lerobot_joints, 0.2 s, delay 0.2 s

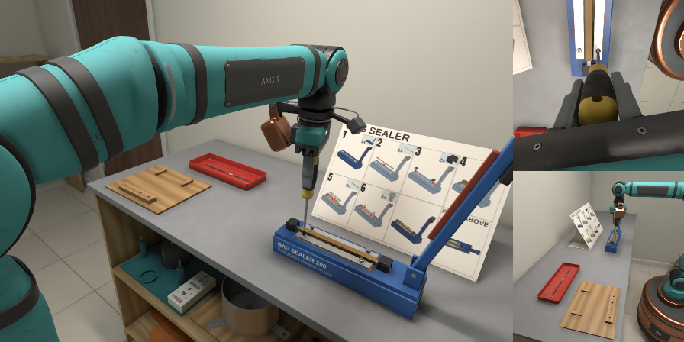R joints 19 -6 97 0 88 -108, 570 -174 220, 0 0 -100, -100 2 0, 33. Base. Camera -42 -281 518, 85 32 -42, 36 -93 2
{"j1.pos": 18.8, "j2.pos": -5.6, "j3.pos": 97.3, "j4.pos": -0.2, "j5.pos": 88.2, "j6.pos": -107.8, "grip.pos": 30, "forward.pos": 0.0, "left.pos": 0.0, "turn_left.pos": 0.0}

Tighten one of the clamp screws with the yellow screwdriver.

{"j1.pos": 18.7, "j2.pos": -5.4, "j3.pos": 97.5, "j4.pos": -0.3, "j5.pos": 88.2, "j6.pos": -68.1, "grip.pos": 21, "forward.pos": 0.0, "left.pos": 0.0, "turn_left.pos": 0.0}
